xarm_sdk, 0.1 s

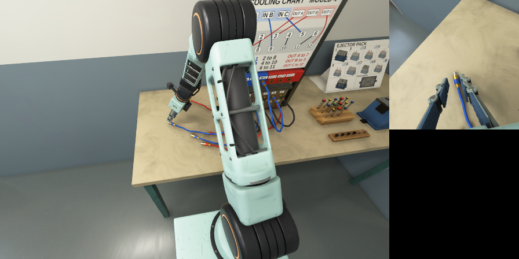R 604 145 71, 26 33 -91, 79 -61 0, 30. Base. Head -9 50. Camera -4 123 689, 63 -10 -77, -16 -99 0
arm.set_servo_cartesian([604.3, 144.6, 70.7, 179.9, -25.0, 52.7])
arm.set_gripper_position(186)
base.move(0.0, 0.0, 0.0)
head.move(-9.3, 50.5)

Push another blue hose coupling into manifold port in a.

arm.set_servo_cartesian([604.2, 143.6, 68.7, 179.9, -25.0, 52.6])
base.move(-0.1, 0.0, 0.0)
